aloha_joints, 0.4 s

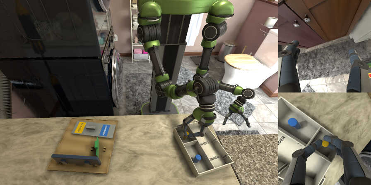R joints -19 39 100 -5 -102 134, 669 -108 1061, 22 -48 -85, -64 -73 24, 7, tips 0 -14 145, 12 6 145, -12 14 146. L joints 38 -1 105 37 -110 23, 489 396 781, 61 2 -79, -37 -87 -32, 126, tips 0 75 145, 12 -74 147, -12 -74 147. Torso joints 567. Camera 961 -366 1643, -71 7 -70, 10 100 0
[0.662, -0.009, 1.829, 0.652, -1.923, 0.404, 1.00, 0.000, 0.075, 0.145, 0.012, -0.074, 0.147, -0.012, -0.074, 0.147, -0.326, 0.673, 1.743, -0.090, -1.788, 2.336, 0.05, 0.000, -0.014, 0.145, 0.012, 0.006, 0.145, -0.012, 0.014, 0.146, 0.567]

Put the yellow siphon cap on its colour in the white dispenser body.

[0.662, -0.009, 1.829, 0.652, -1.923, 0.404, 1.00, 0.000, 0.075, 0.145, 0.012, -0.074, 0.147, -0.012, -0.074, 0.147, -0.327, 0.655, 1.736, -0.089, -1.763, 2.338, 0.00, 0.000, -0.009, 0.144, 0.012, 0.006, 0.146, -0.012, 0.006, 0.143, 0.567]
